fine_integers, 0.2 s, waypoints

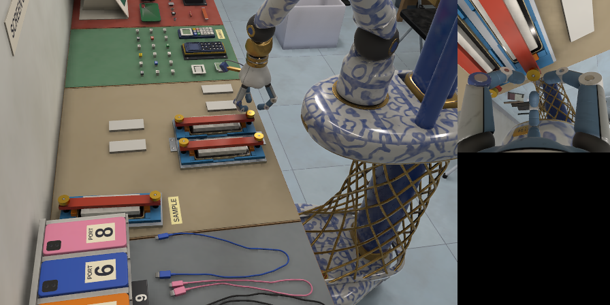R 357 -62 77, 0 1 -100, -84 -55 -1, 34, tips 0 -25 133, 22 13 132, -21 13 132. Base. Camera 687 1029 892, -18 -73 -66, -98 19 7
35722,-6210,7682,-27572,14903,-17,3427,0,-2458,13268,2228,1298,13237,-2134,1310,13218,0,0,0

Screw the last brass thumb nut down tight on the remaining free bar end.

35705,-6211,10586,-27590,14910,17,3413,0,-2494,13196,2281,1319,13223,-2173,1341,13190,2,-9,-1
